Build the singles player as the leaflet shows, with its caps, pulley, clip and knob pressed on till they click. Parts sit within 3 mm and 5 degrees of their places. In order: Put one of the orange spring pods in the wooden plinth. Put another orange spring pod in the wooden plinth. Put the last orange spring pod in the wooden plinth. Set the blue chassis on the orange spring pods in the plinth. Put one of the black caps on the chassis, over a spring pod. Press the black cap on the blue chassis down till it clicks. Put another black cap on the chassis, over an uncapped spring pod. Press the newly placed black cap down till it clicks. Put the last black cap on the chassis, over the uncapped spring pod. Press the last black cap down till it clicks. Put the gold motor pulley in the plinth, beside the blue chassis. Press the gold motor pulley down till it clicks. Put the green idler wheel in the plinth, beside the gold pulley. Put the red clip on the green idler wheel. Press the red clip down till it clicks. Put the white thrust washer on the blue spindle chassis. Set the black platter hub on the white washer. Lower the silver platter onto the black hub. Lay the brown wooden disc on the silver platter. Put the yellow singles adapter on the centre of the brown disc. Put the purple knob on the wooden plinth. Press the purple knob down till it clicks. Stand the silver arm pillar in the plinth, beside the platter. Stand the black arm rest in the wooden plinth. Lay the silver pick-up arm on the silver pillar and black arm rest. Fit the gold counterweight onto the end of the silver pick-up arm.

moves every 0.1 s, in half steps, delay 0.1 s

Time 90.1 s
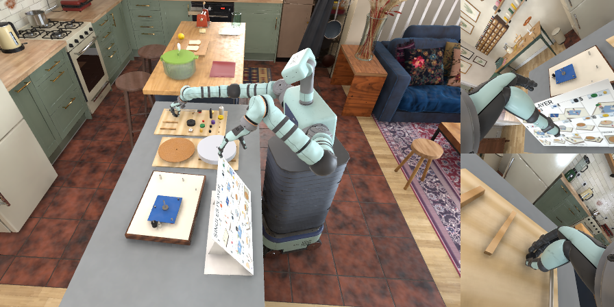C543 R413767633500600500405500533011t513525605i521549606m506549606e510720632 L505674444500600500592500540081t513510603i518411604m503410605e584668423

R504494500t501506498
R504490500
R504482500m500498499
R504470500
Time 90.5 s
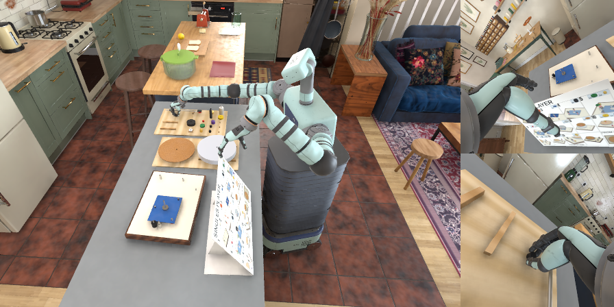C543 R413766633500600500405500533010t513527604i520549606m506551605e510719632 L505674444500600500592500540081t513510603i518411604m503410605e584668423

R504454500500502500500
R507442499500506500500
R513438500500508500500
R520442501500508500500
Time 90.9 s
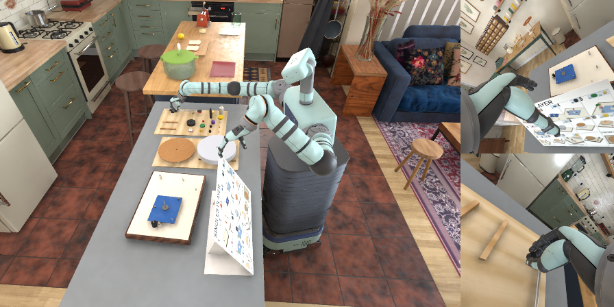C543 R414756633500600500406500535010t513527604i520549606m506550605e510716634 L505674444500600500592500540081t513510603i518411604m503410605e584668423

R524462502500506500500e507486522
R522480501500504500500e507492520
R515490501
hold
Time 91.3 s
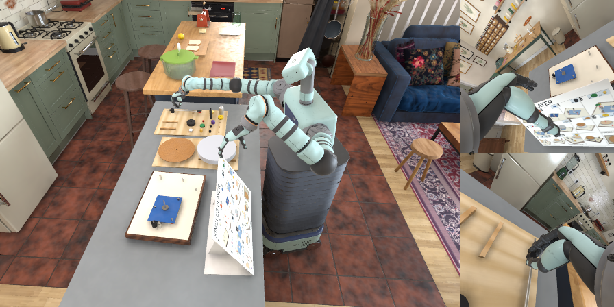C543 R418749633499600500408499539010t513527604i520549606m506550605e512714639 L505674444500600500592500540081t513510603i518411604m503410605e584668423

hold
hold
hold
B501503508
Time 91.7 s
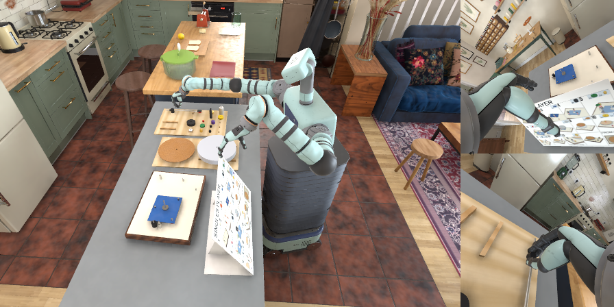C543 R418749634500600500408500539010t513527604i520549606m506550605e512714640 L505675444500600500592500540081t513510603i518411604m503410605e584668423

B504508524
B507512540
B508517552
B509520561
